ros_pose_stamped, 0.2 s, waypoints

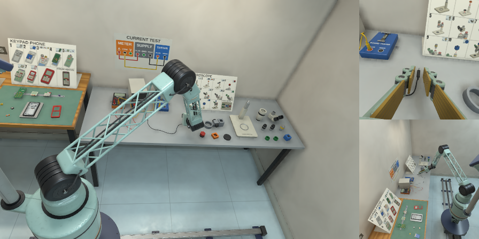R 859 -522 785, 80 12 -58, 15 -99 0, 26. Base. Camera -419 -396 1940, 73 -5 -69, 10 -98 17
pose: {position: {x: 0.8593, y: -0.5223, z: 0.7847}, orientation: {x: -0.888, y: -0.065, z: -0.455, w: 0.035}}
gripper: {position: 0.0256}
base: {forward: 0.0000, left: 0.0000, turn_left: 0.000}

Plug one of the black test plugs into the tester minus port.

pose: {position: {x: 0.8597, y: -0.5218, z: 0.7845}, orientation: {x: -0.888, y: -0.067, z: -0.453, w: 0.034}}
